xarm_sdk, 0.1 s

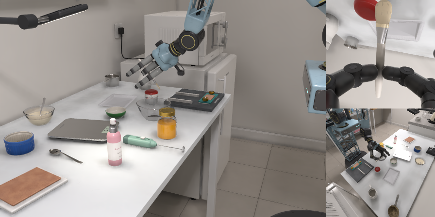R 791 -127 166, 77 -27 -58, 20 96 -18, 5, tips 0 -16 159, 30 94 176, 0 12 160, -30 95 176. Camera 264 1147 492, 32 -89 -34, -94 -34 0
arm.set_servo_cartesian([791.1, -126.9, 166.3, -162.6, 52.5, -177.6])
arm.set_gripper_position(27)
arm.move_thumb(0.0, -16.2, 158.9)
arm.move_index(30.3, 94.1, 175.9)
arm.move_middle(0.0, 11.9, 160.2)
arm.move_ring(-30.3, 94.8, 176.2)

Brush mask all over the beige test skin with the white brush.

arm.set_servo_cartesian([749.2, -165.1, 165.3, -161.3, 51.1, -179.3])
arm.set_gripper_position(0)
arm.move_thumb(0.0, -4.8, 151.5)
arm.move_index(30.3, 94.2, 175.9)
arm.move_middle(0.0, -4.8, 150.7)
arm.move_ring(-30.3, 95.7, 176.1)
